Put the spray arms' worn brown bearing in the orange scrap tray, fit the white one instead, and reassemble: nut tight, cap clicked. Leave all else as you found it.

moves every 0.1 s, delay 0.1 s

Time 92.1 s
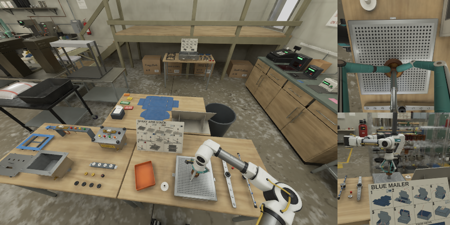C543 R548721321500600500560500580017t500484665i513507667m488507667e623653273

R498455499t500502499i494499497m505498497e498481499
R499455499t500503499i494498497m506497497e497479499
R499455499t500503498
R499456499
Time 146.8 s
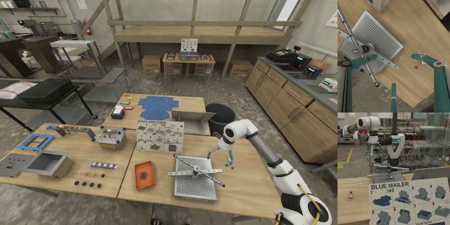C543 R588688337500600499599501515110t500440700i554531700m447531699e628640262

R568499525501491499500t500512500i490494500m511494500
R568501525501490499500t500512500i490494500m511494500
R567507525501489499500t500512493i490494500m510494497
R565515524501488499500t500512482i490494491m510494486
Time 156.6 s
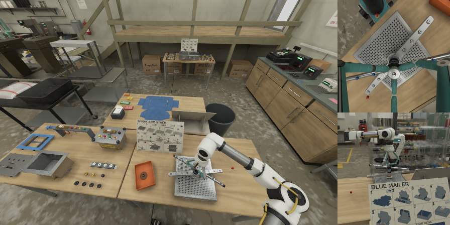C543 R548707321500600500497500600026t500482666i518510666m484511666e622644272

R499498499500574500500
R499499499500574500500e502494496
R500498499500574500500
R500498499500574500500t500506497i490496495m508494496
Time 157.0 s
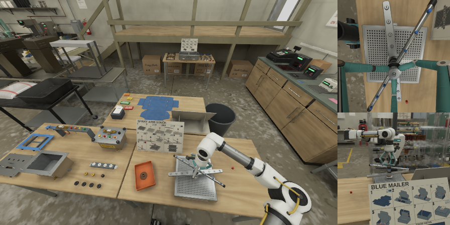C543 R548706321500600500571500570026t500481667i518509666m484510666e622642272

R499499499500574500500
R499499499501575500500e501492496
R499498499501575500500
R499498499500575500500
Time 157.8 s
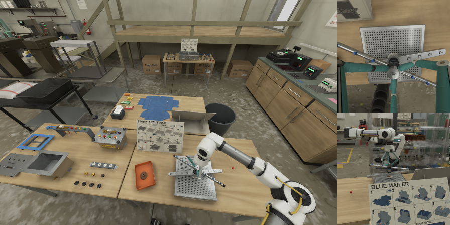C543 R548707321500600500564500423026t500480667i517509666m484510667e621638271

R499498499500574500500
R499498499500574500500e501491495
R499498499500575500500
R499498499500575499500
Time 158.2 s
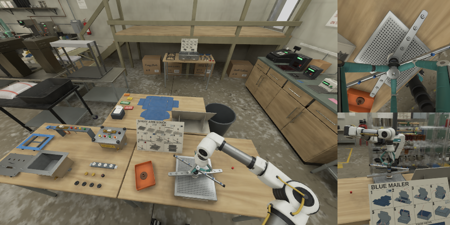C543 R548707321500600499488499401026t500481667i517509666m483510667e621634270

R499498499500574500500
R499498499500574500500e500490495
R499498498500574500500
R499498498500574500500
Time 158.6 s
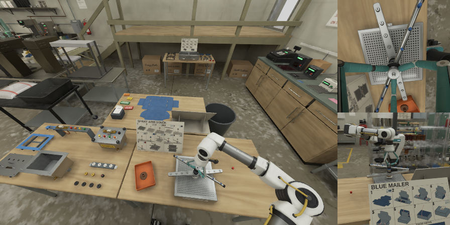C543 R548707321500600500413499450026t500481667i517509666m483510667e620631269

R499498499500574500500
R499498499500574500500e499491496
R499498499500571500500
R499498499500552500500
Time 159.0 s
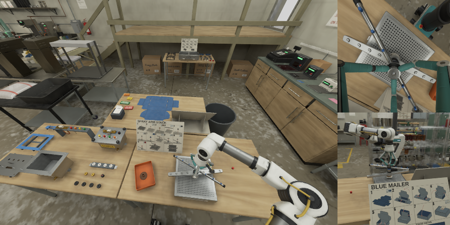C543 R548707321500600500404500527026t500481667i517510666m483510667e620628268

hold
hold
R499498499500504500500
hold
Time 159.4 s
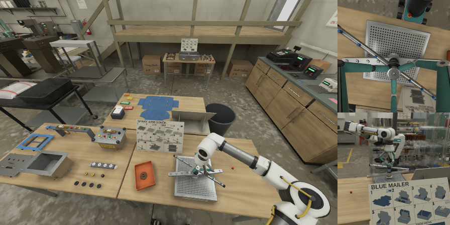C543 R548707321500600500410500543026t500481667i517510666m483510667e619627268

hold
R499498499500498500500t500506497i493497497m506495496
R499498499500493500500t500502499i498499499m502498499
R499498499500474500500t500499500i501500500m500501500
R499498499500454500500t500498500i501500500m499501500e503506500
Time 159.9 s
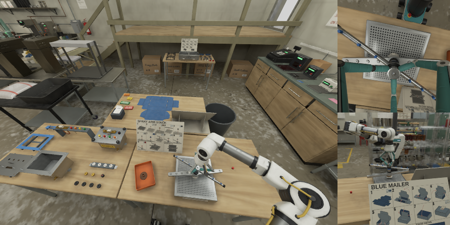C543 R548707321500600500406500535028t500480667i518511667m482510667e619627268

R499499499500438500500t500498500i501500500m499501500
R499499499500430500500t500498500i502501500m499501500
R499499499500428500500t500497500i502501500m498501500
R499499499500427500500t500498500e503511502
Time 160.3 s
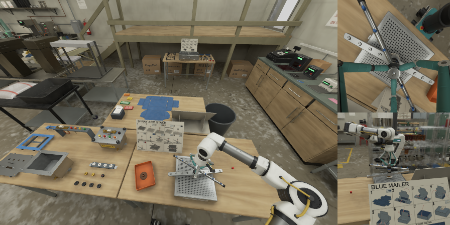C543 R548706321499600500403499474032t500478667i520511667m481511668e620630269

R499499499500426500500
R498499499500426500500
R498499499500426500500t500499500
R499499499501426500500e504510500
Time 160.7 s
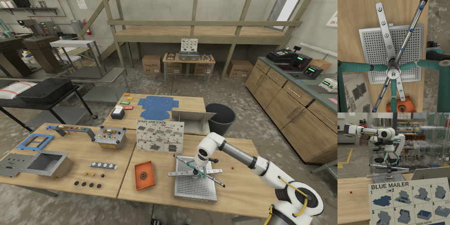C543 R548706321500600499453499412035t500476667i521512667m479512668e620633270

R499499499501426500500i501501501
R499498499501427500500
R498498499500427500500e502510502
R499499499500427500500
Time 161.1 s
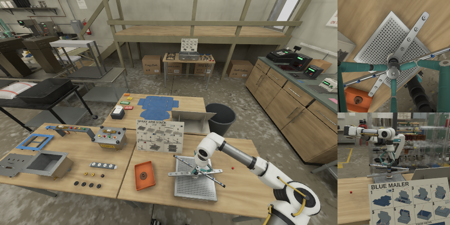C543 R548706320500600500541500409036t500475667i521513668m479512668e621636270

R499499499500426500500e502508501
R499499499500426500500
R499499499500426500500
R498499499500426500500e502509501
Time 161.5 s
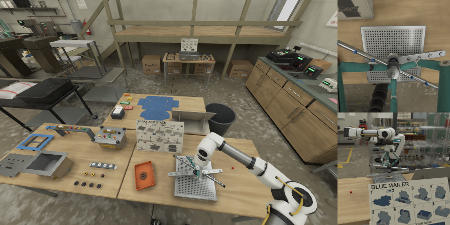C543 R548706321500600500591500458036t500475667i521513668m479512668e621639271

R499499499500426500500
R499499499500426500500
R499499499500427500500e503507499
R499499499500427500500
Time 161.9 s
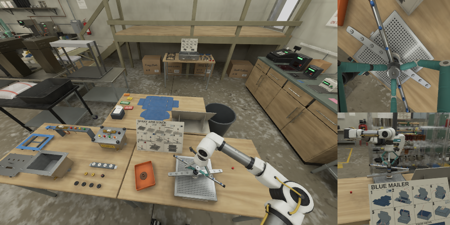C543 R548706321500600500588500547036t500475667i521513668m479512668e621641272

R499498499500427500500
R499498499500426500500
R499499499500426500500e504508498
R499499500500426500500
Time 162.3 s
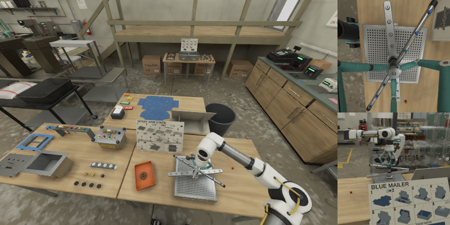C543 R548706321500600500526500597036t500475667i521513668m479512668e622643272

R499499499500426500500
R498499499500430500500
R498499499500449500500e502505499
R499499499500471500500
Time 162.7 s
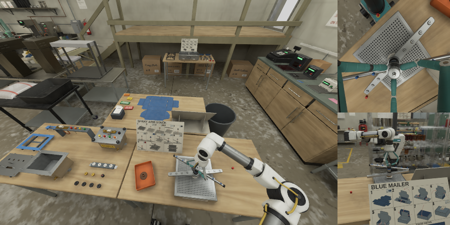C543 R548706321500600500458500591036t500475667i521513668m479512668e622646273

hold
hold
hold
hold
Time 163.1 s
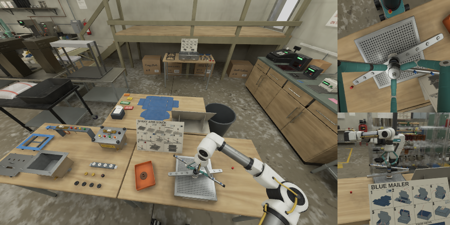C543 R548707321500600500444500583036t500475667i521513668m479512668e622646273

R499499499500501500500t500502501i497498500m503499500
R499499499500503500500t500504501i495497500m504498500
R499499499500507500500t500505500m504497500
R498499499500514500500t500505500i499500500m504497500
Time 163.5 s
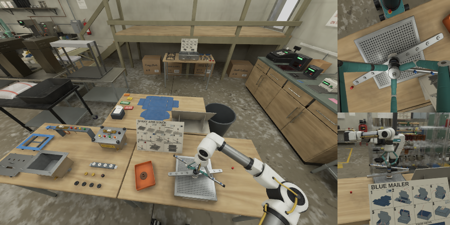C543 R548707321499600500446500584029t500479668i518511668m482511668e622646273

R499499499500531500500t500505500m500500499
R499499499500549500500t500502499i496498498m503498498
R498499499500563500500t500504496i492496496m506496496e501494497
R498499500500569499500t500506495i489494494m509494495
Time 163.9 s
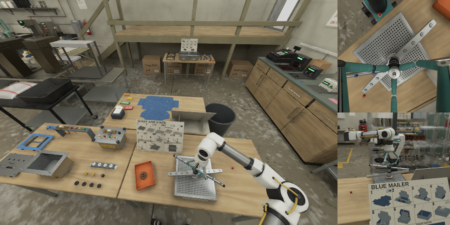C543 R548707321500600500497500600027t500481667i518510667m483511667e622645272

R499498499500572499500t500507496
R499498499500573500500i489495495m510494495
R499498499500573500500t500507496e503494495
R499498499500573500500
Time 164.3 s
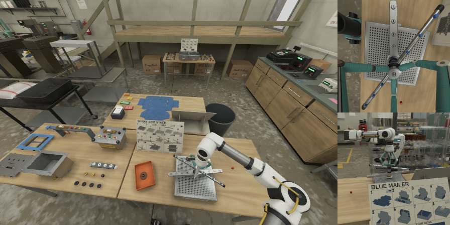C543 R548707321500600500563500578026t500481667i518510667m483510667e621643272

R499498499500573500500
R499498499500573500500e501492496
R499498499501573500500
R499498499500573499500
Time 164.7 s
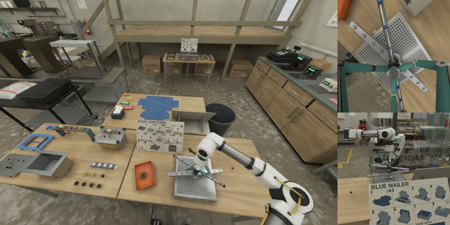C543 R548707321500600500600500509026t500481666i517509667m483510667e621640271

R499498499500573499500
R499498499500573500500e501494497
R499498499501573500500
R499498499501573500500
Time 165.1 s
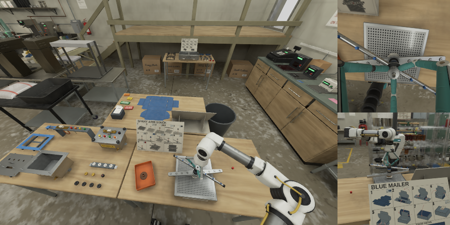C543 R548707321500600500575500434026t500481666i517509667m483510667e621638271

R500498499500573500500e500493496
R499498499500573500500
R499498499500573500500
R499498499500572500500e501491495
